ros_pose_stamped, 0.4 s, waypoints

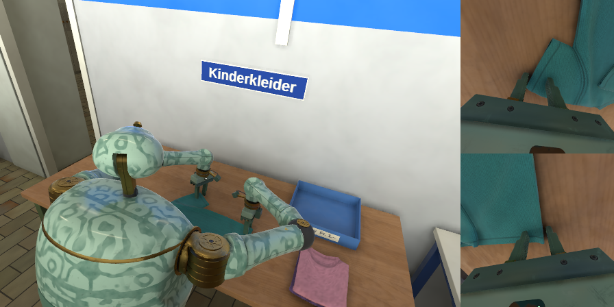R 516 -212 815, -11 0 -99, 99 1 -11, 35. L 610 80 815, -11 4 -99, -94 33 12, 36. Base. Camera -277 -437 1665, 79 33 -51, 42 -90 6
right_pose: {position: {x: 0.5158, y: -0.2122, z: 0.8149}, orientation: {x: -0.704, y: -0.709, z: 0.038, w: 0.038}}
right_gripper: {position: 0.0352}
left_pose: {position: {x: 0.6096, y: 0.0800, z: 0.8152}, orientation: {x: 0.576, y: -0.815, z: -0.047, w: 0.034}}
left_gripper: {position: 0.0358}
base: {forward: 0.0000, left: 0.0000, turn_left: 0.000}

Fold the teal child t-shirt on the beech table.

right_pose: {position: {x: 0.5101, y: -0.2123, z: 0.8131}, orientation: {x: -0.704, y: -0.708, z: 0.038, w: 0.040}}
right_gripper: {position: 0.0203}
left_pose: {position: {x: 0.6032, y: 0.0821, z: 0.8131}, orientation: {x: 0.576, y: -0.815, z: -0.047, w: 0.034}}
left_gripper: {position: 0.0194}
